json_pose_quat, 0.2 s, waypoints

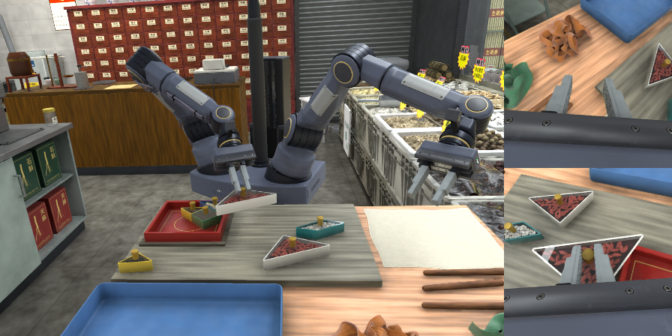R 441 153 142, 56 51 -66, 67 -74 0, 15. L 485 590 199, 73 -35 -59, -44 -90 0, 40. Camera 1281 583 538, -85 -40 -34, -41 91 -5
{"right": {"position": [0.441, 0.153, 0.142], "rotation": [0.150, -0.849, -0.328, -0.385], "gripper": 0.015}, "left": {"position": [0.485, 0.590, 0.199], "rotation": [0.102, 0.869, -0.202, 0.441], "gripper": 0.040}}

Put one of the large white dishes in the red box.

{"right": {"position": [0.469, 0.111, 0.142], "rotation": [0.121, -0.872, -0.265, -0.395], "gripper": 0.000}}
